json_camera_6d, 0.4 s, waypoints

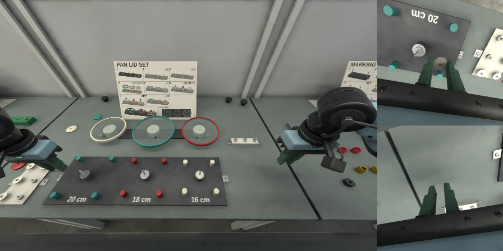R 310 112 403, 0 69 72, -100 -1 0, 16. L -431 138 413, -1 70 72, -100 -1 0, 25. Base. Head 0 46. Camera 494, 0 -70 -72
{"right": {"position": [0.310, 0.112, 0.403], "rotation": [-0.007, 0.719, -0.695, -1.000, -0.005, 0.005], "gripper": 0.016}, "left": {"position": [-0.431, 0.138, 0.413], "rotation": [-0.005, 0.716, -0.698, -1.000, -0.008, -0.001], "gripper": 0.025}, "base": [0.000, 0.000, 0.000], "head": [-0.001, 0.802]}

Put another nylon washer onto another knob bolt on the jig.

{"right": {"position": [0.310, 0.112, 0.403], "rotation": [-0.007, 0.720, -0.694, -1.000, -0.006, 0.005], "gripper": 0.016}, "left": {"position": [-0.381, 0.141, 0.422], "rotation": [-0.006, 0.717, -0.697, -1.000, -0.005, 0.004], "gripper": 0.000}, "base": [0.000, 0.000, 0.000], "head": [-0.001, 0.801]}
